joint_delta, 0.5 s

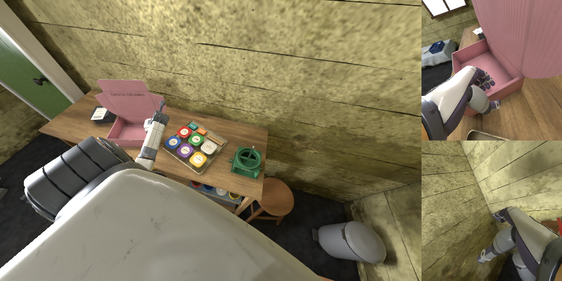R joints -35 7 65 138 75 -41 32, 327 -483 396, 87 32 -36, 44 -83 33, 96, tips 15 -12 123, 21 106 124, 4 106 125, -13 107 122, -28 104 102. L joints 0 21 31 85 -18 -75 98, 388 658 77, 33 17 -93, 46 -89 0, 38, tips 15 -20 124, 21 -73 125, 4 -73 125, -12 -73 122, -28 -76 109. Torso joints 902. Base. Head 36 54. Camera 109 42 753, 47 34 -81, 58 -81 0

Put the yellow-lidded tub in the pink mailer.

R500501501501499499502500 L499518510570522429466500t500501500i500500500m500500500r500500500l500500500 B500500500
